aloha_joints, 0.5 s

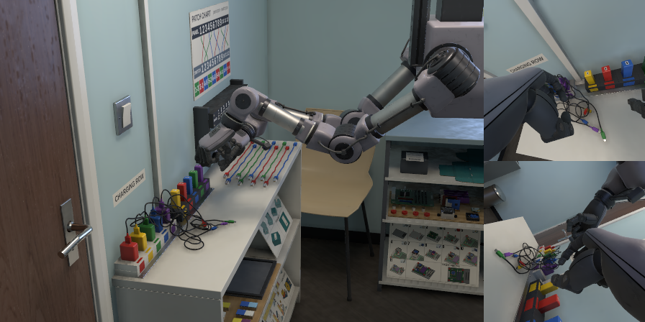R joints 38 -13 67 57 -68 -97, 677 52 150, 54 48 -69, -9 85 52, 6, tips 21 28 125, 22 65 125, 5 34 76, -11 33 67, -26 33 61. L joints 44 -14 74 -21 -87 23, 671 183 190, -6 -7 -100, -94 -33 8, 9, tips 16 -30 108, 22 -63 109, 5 -44 74, -11 -40 66, -27 -38 60. Torso joints 457. Base. Camera 319 1753 785, 16 -93 -34, -99 -16 -3
[0.771, -0.238, 1.288, -0.374, -1.523, 0.393, 0.09, 0.016, -0.030, 0.108, 0.022, -0.063, 0.109, 0.005, -0.044, 0.074, -0.011, -0.040, 0.066, -0.027, -0.038, 0.060, 0.671, -0.228, 1.171, 0.997, -1.185, -1.701, 0.06, 0.021, 0.028, 0.125, 0.022, 0.065, 0.125, 0.005, 0.034, 0.076, -0.011, 0.033, 0.067, -0.026, 0.033, 0.061, 0.457, 0.000, 0.000, 0.000]

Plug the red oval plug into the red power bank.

[0.755, -0.230, 1.249, -0.381, -1.462, 0.501, 0.09, 0.016, -0.030, 0.108, 0.022, -0.063, 0.109, 0.005, -0.044, 0.075, -0.011, -0.041, 0.066, -0.027, -0.038, 0.060, 0.667, -0.225, 1.176, 0.999, -1.187, -1.701, 0.06, 0.021, 0.028, 0.125, 0.022, 0.065, 0.125, 0.005, 0.034, 0.076, -0.010, 0.033, 0.067, -0.026, 0.033, 0.060, 0.457, 0.000, 0.000, 0.000]
